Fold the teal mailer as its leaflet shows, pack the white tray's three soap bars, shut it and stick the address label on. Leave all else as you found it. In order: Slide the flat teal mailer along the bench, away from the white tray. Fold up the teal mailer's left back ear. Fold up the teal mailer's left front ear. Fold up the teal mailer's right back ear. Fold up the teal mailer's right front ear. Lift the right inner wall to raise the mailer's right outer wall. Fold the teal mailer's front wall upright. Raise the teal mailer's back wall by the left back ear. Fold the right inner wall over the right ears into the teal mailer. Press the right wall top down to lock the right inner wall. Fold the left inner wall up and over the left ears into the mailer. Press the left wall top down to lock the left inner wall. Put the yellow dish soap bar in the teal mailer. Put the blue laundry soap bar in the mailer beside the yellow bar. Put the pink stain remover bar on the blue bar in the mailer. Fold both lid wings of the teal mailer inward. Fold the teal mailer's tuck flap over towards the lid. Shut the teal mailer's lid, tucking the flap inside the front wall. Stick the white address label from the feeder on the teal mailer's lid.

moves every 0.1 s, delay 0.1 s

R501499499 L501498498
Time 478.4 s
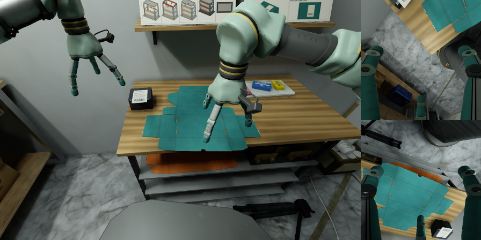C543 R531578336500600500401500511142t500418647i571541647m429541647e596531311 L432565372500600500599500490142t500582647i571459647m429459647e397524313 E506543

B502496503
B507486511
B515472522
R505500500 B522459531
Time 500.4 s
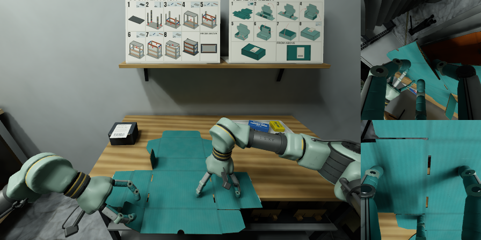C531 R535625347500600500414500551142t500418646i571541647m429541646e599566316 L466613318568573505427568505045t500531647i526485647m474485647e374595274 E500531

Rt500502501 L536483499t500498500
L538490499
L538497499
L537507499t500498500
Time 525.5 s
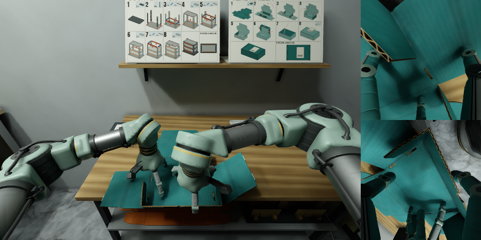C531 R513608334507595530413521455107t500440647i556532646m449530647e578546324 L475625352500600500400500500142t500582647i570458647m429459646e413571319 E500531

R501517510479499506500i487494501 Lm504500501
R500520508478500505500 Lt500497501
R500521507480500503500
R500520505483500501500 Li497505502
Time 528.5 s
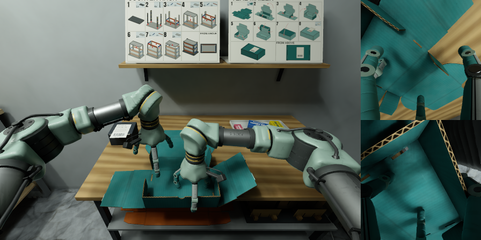C531 R512623338499600491413494451104t500440646i552531646m450530647e580562324 L477604362500600507404498527142t500582647i571459646m429459647e417554322 E500531

Rm491501500 L499500500
hold
Ri497497501
hold
Rm490501499
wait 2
Rm492501500 Lt500500499i512493493m503502500
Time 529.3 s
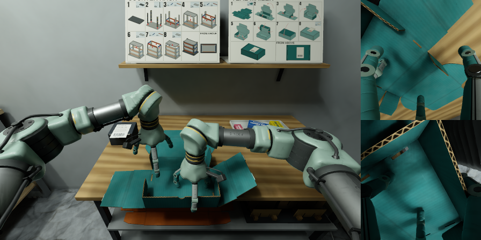C531 R512623338499600491413495451105t500440646i552530646m447530646e580562324 L477604362500600507404498527142t500582647i571459646m429459647e417554322 E500531

Rm494501500 Lt500484505i516491490m517510505
Rm496500501 Lt500475507i515491490m517510505
Rm498500501 Lt500475506i515491488m517510504
Ri496498501m500501501 Lt500477503i513492488m517510502
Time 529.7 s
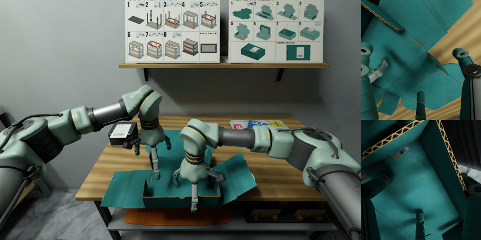C531 R513623338499600491413495452108t500440646i553530646m443531646e580562324 L477604362500600507404498527140t500568651i585451638m442466650e417554322 E500531

Rt500505501i492496501m508497501 Lt500484501m517510501
Rt500507501i491495501m510496501 Lt500489500m517510500
Lt500492499m515509498
Lt500494499m512507498
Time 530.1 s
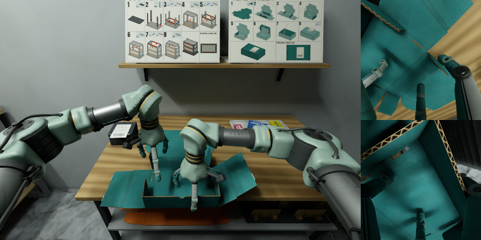C531 R513623338499600491412495452104t500441647i550529647m445531647e580562324 L477604362500600507404498527118t500544654i597444627m462478652e417554322 E500531

Rt500505500i495497500 Lt500494498m508505497
Lt500494498m507504497
Rt500504500 Lt500494497m505503497
Rt500501500i498499501m504498501 Lt500493496m504502497
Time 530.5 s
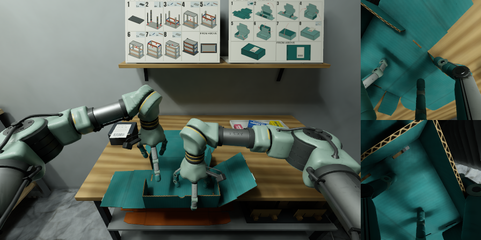C531 R512623338499600491413495452100t500443647i549528646m447530647e580561324 L477604362500600507404498527102t500536652i597444627m475485649e417554322 E500531

Rt500499500i500500501m502499501 L499499502501501500500t500494497
Rm501500500 L496500511502505501500t500493497
Ri500501500 L493501522503510501500t500496498
R501508498498500499500t500499500m500501500 L490503530504514502500
